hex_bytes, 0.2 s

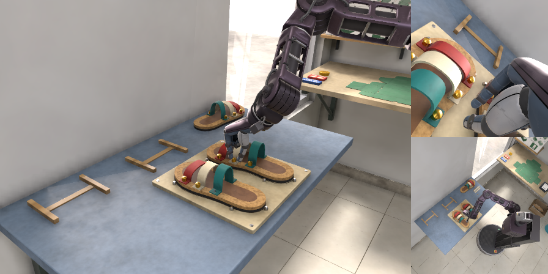R 81 429 774, -1 100 3, -77 -2 64, 5, tips 12 27 105, 13 52 107, 6 37 60, -8 34 53, -18 33 48. Base. Camera 513, 1 44 90, 100 -2 0

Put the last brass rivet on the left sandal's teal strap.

5B28C375D7FE764715D7A8008008008067DA7F78008008008018088137FC80080E800800800
